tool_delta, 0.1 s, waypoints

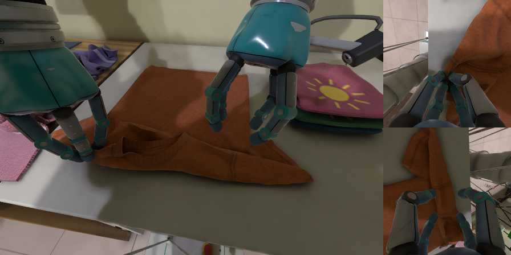R 65 147 138, -19 90 -39, -89 -33 -32, 55, tips 0 -35 123, 34 0 124, 0 34 123, -34 0 123. L -148 171 109, -1 97 -24, -69 17 71, 0, tips 0 8 124, 7 0 126, 0 -5 127, -10 0 126. Base. Head 9 49. Camera 233, 0 75 66, 100 0 0

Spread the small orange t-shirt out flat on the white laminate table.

R492492495496502504499t500500500i499500500m500499500r500500500 L507496508498498501500t500475482i463500469m500540469r537500469 B500500500 E500499
